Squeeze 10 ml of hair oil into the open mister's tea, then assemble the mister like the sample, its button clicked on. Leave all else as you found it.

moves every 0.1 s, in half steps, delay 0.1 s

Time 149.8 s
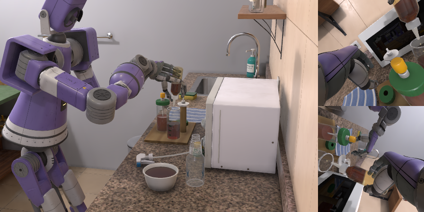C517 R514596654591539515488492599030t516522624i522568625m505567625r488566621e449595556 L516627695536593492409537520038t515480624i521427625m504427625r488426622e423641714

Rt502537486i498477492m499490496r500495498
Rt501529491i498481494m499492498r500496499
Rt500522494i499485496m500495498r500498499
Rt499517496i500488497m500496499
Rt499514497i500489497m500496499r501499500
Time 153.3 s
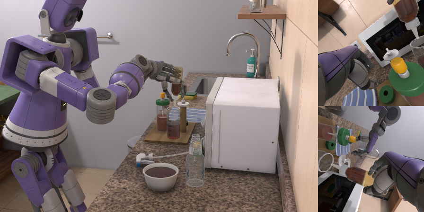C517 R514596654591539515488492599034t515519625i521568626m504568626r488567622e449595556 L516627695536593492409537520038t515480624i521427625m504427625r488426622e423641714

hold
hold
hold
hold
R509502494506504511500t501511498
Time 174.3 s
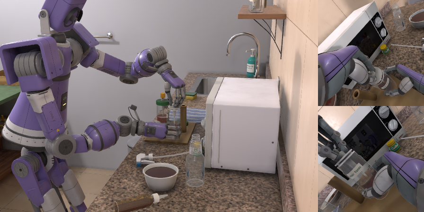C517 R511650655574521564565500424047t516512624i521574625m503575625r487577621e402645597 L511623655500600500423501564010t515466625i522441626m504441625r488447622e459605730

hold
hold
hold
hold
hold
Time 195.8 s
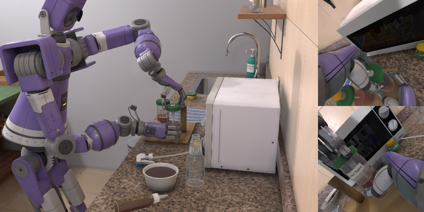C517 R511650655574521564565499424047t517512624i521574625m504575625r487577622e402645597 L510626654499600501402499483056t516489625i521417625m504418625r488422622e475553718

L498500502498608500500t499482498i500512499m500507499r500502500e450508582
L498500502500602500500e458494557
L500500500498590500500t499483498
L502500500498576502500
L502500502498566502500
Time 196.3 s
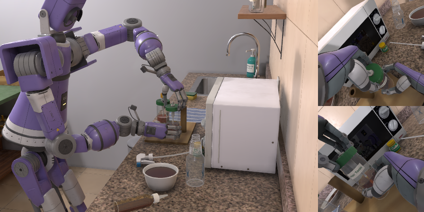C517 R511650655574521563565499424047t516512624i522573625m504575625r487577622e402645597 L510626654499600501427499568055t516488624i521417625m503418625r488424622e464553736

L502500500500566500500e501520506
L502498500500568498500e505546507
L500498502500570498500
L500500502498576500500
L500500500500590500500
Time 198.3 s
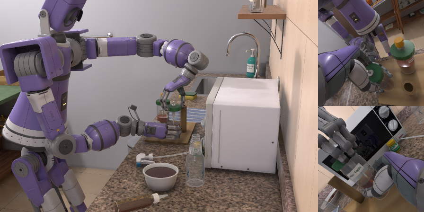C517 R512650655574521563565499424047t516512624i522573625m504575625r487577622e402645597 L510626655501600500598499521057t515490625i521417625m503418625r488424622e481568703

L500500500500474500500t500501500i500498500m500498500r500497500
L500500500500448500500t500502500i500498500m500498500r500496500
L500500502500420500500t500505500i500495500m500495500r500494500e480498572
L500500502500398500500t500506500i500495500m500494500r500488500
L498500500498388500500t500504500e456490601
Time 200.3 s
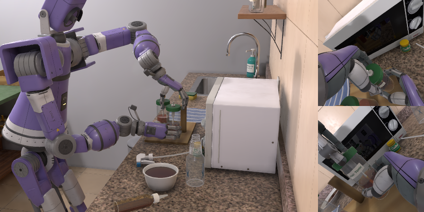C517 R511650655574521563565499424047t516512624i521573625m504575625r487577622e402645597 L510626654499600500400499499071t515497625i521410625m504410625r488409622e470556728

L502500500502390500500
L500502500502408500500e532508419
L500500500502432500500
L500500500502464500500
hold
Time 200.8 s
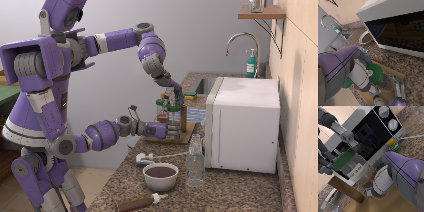C517 R511650655574521564565500424047t516512624i521573625m504575625r487577622e402646597 L510626654500600499432500427071t515497625i521410625m504410625r488409622e479556708

hold
hold
Lt500496500i500505500m500505500r500504500
hold
Lt500496500i500505500m500505500
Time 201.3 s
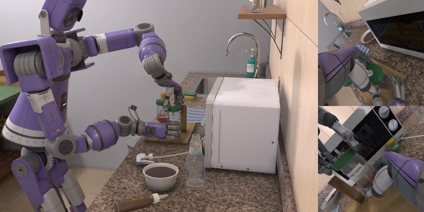C517 R511650655574521564565499424047t516512624i521573625m504575625r487577622e402646597 L510626654500600500432500426067t515495625i521413625m504413625r488411622e480557706

Lt500496500i500505500m500505500r500504500
Lt500496500i500505500m500505500r500504500
L500500500500504500500t500496500i500505500m500505500r500504500
L500500500500526500500t500498500i500501500m500501500r500506500
L500500500500552500500t500491500i500504500m500502500r500506500
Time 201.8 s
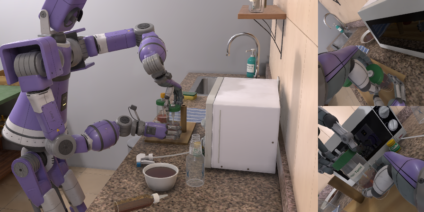C517 R511650655574521564565499424047t516512624i521573625m504575625r487577622e402646597 L510626654500600500430500428058t516492625i521418625m504419626r488417622e480557707

L498500500500580502500t500484499i500508500m500503499e475488564
L498500502500602502500t499482498i500510499m500504499
L498500502498612500500t499482498i500511499m500507499r500502499e453498597
L498502502498612500500i500512499r500502499
L498500500498610500500r500502500
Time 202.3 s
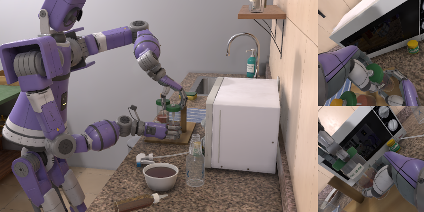C517 R511650655574521563565499424047t516512624i521573625m504575625r487577622e402645597 L510626654499600500400499502056t516489625i521418626m504418626r488423622e472555724

L498502502500606500500e458496559
L498500502500594500500
L500500500498576502500
L502500500498570502500
L502500502500570500500e501524504
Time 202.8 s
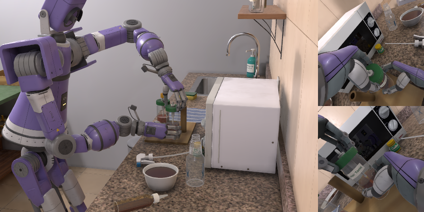C517 R511650655574521563565499424047t516512624i522573625m504575625r487577622e402645597 L510626655499600501435499576056t516489625i521418626m504418626r488425622e463555737

L502500502500570498500e506544503
L502500502500572500500
L500500502500580500500
L500500500500594500500
L500500500500606500500
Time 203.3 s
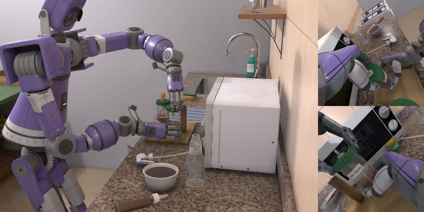C517 R511650655574521563565499424047t516512624i522573625m504575625r487577622e402645597 L510626655500600501498499600056t516489625i521418626m504418626r488425622e466563736

L500500500500610500500e550518422
L500500500500612500500
L500500500500614500500e546506397
L500500500500606500500
L502500500502588498500
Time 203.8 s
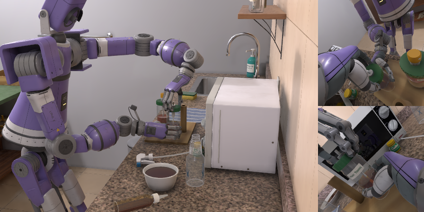C517 R512650655575521563565499424047t516512624i522573625m504575625r487577622e402645597 L510626655500600499588500547056t516489625i521418626m504418626r488425622e479569710

L502502500502560498500t498483498
L500498502502530498500
L500500502502510500500
hold
hold
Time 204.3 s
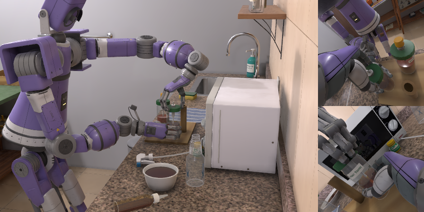C517 R512650655574521563565499424047t516512624i521573625m504575625r487577622e402645597 L510626655500600500598500521056t514489625i521418626m504418626r488425622e481570703

Lt500490499i500507499m501504499
Lt500498500i500501500m500501500
Lt500501500i500499500m500499500r500499500
L500500500500496498500t500501500i500498500m500498500r500498500
L500500500500476498500t500502500i500498500m500498500r500497500e496492522
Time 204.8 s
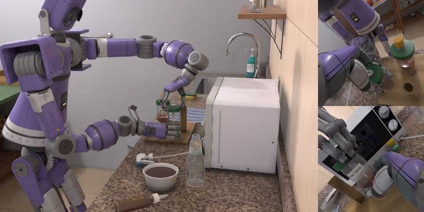C517 R511650655574521563565499424047t516512624i521573625m504575625r487577622e402645597 L510626655500600500598500521059t515491625i521417626m504417626r488424622e481570703

L500500500500452500500t500502500i500498500m500497500r500497500
L500500502500426500500t500506500i500494500m500493500r500490500
L500500500498406500500t500505500m500495500r500488500e471496586
L498500500498398500500t500503500
L498498500498396500500i500499500
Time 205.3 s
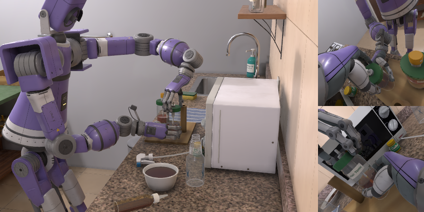C517 R511650655574521564565499424047t516512624i521573625m504575625r487577622e402645597 L510627655501600501568499573071t515496625i521410626m504410626r488412622e477569716

L498498500498394500500e451484584
L498498500498398500500m500500499
L498498498498404500500e462468552
L498500498498416500500
L498500500498420500500e480460517
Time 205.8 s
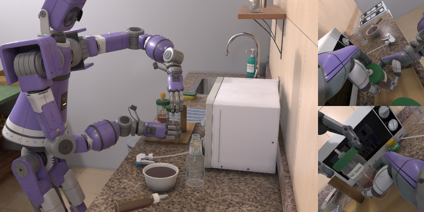C517 R511650655574521564565499424047t516512624i521573625m504575625r487577622e402645597 L510627655500600501484499599071t515496625i521410626m504411625r488410622e466563735

L498500500498426502500e486470510
L498500498500430502500e495500505
L500500498500432500500e499526506
L502500498500436498500
L504496499498448498500
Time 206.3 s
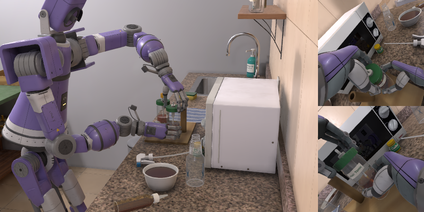C517 R511650655574521564565499424047t516512624i521573625m504575625r487577622e402645597 L510626655499600501428499569071t515496625i521410626m504410625r488410622e463561738

L502500498498474500500
hold
hold
hold
Lt500497500i500504500m500505500r500504500
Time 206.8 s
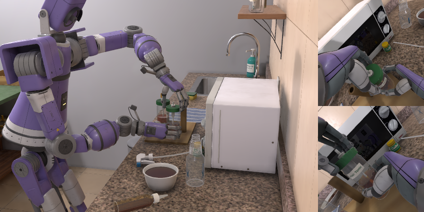C517 R511650655574521564565499424047t516512624i521573625m504575625r487577622e402645597 L510626654500600500417500556071t515496625i521410626m504410625r488410622e464562738

Lt500496500
Li500504500m500505500r500505500
Lt500496500i500504500m500505500r500505500
Lt500496500i500504500m500505500r500505500
L500500500500506500500t500496500i500505500m500505500r500505500
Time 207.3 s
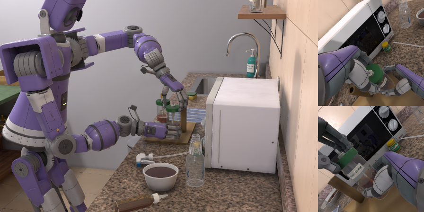C517 R511650655574521564565499424047t516512624i521573625m504575625r487577622e402645597 L510626654500600500417500556060t515492625i521416626m504417625r488417622e464562737

L500500500500526500500t500501500i500505500m500499500r500505500
L500500502502546500500t500499500i500501500m500501500
L498502502502562500500t500492500i500503500m500502500
L500502502500570500500t500485499i500507500m500504500
L502500502500576500500t500482498i500510499m500505499
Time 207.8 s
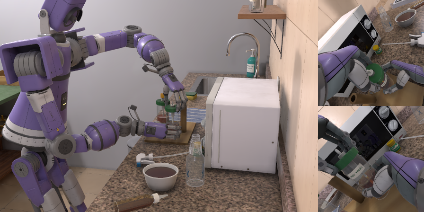C517 R511650655574521563565499424047t516512624i522573625m504575625r487577622e402645597 L510627655500600501442499582057t515490625i521417626m504418625r488422622e463562739

L502500500500582500500t500484498i500511499m501506499e514542489
L500500500498588500500t500484498i500513499m501508499r500502500
L498500500498580502500
L498498500500568500500t500483498
L498498500500554500500
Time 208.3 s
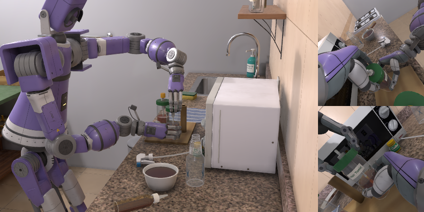C517 R511650655574521563565499424047t516512624i522573625m504575625r487577622e402646597 L510627655500600500510500599055t515489624i522418626m504419626r488424622e467570734

L500498500500544500500
L500500500500540500500
L500500500500540498500
L500498502500540498500
L500500500502540500500
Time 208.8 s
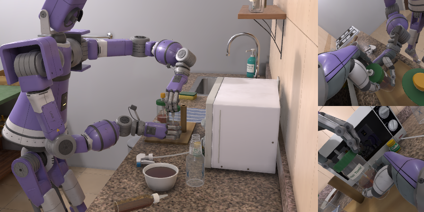C517 R511650655574521563565499424047t516512624i522573625m504575625r487577622e402646597 L510627655501600500548500588055t515489625i522418626m504419626r488424622e473572726

L500500500502538500500
L500500500500538500500
L500498502500538500500e515494464
L500498502502538500500
L502500500502538498500
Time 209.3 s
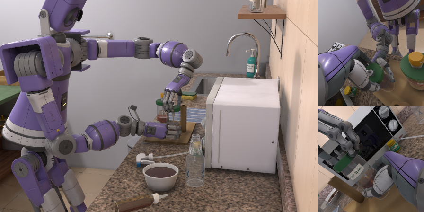C517 R512650655575521563565499424047t516512624i522573625m504575625r487577622e402645597 L510626655500600500576500565055t515489625i522418626m504419626r488424622e477573717

L500502500502538500500e513492464
L500498500500538500500
L502500500500538500500
L502500500500526498500
hold
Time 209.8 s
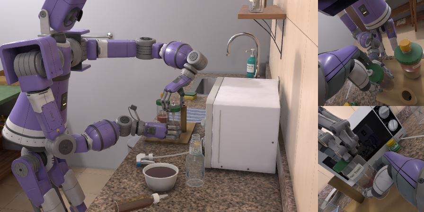C517 R512650655575521563565499424047t516512624i522573625m504575625r487577622e402645597 L510627655500600500593500536055t515489625i522418626m504419626r488424622e480572708

hold
Lt500485499i499511499
Lt500493500i499505500m500503500
Lt500501500i500499500m500499500
L500500500500496500500r500499500
